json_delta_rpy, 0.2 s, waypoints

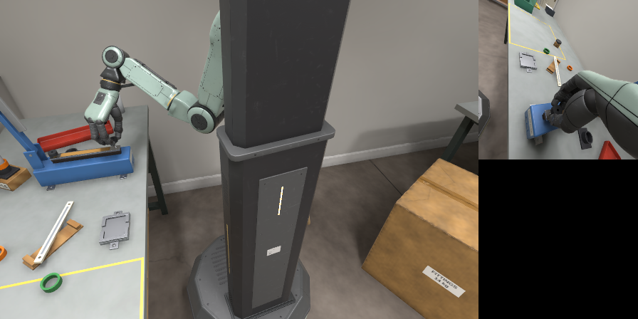R 288 402 936, 0 0 -100, -67 74 0, 18, tips 19 36 148, 31 72 150, 8 74 150, -14 52 67. Base. Camera -605 271 1508, 72 -27 -65, -35 -94 0

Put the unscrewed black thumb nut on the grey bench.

{"arm": {"position": {"x": 4.8, "y": -1.8, "z": 1.9}, "rotation": {"roll": -0.6, "pitch": 0.9, "yaw": -6.0}, "grip": 0.02, "thumb": {"thumb_x": 1.7, "thumb_y": 19.9, "thumb_z": -6.1}, "index": {"index_x": -1.9, "index_y": -10.7, "index_z": -3.7}, "middle": {"middle_x": -0.5, "middle_y": -10.0, "middle_z": -4.1}, "ring": {"ring_x": 0.0, "ring_y": 0.1, "ring_z": 0.0}}, "base": {"forward": 0.1, "left": 0.0, "turn_left": 0.0}}
